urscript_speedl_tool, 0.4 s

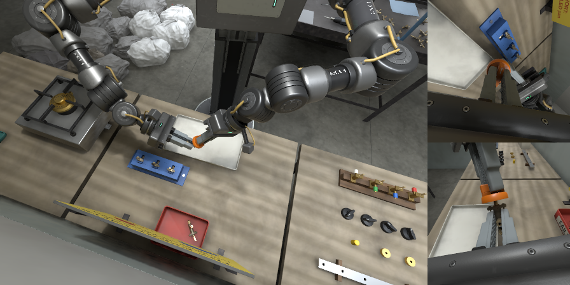R -46 592 277, 90 34 -28, -22 -21 -95, 10. L -4 558 274, -63 77 -8, -71 -62 -34, 10. Base. Camera 1562, 5 90 43, 100 -5 0

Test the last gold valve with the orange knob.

speedl(in_tool([0.000, 0.000, 0.000, 0.00, 0.00, 0.00]), a=5) # right
rq_move(255) # right
speedl(in_tool([0.000, 0.001, -0.002, -0.07, 0.00, 0.83]), a=5) # left
rq_move(255) # left
set_base([0.000, 0.000, 0.000])
